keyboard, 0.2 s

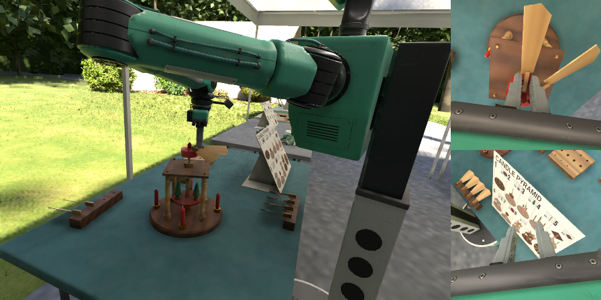R 388 89 1320, -51 78 -35, -57 -1 82, 28. L -70 233 790, 0 100 -1, 2 -1 -100, 13. Base. Camera 515, 2 30 95, 100 -8 0

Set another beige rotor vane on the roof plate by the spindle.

L> a6 r20 q3 z9
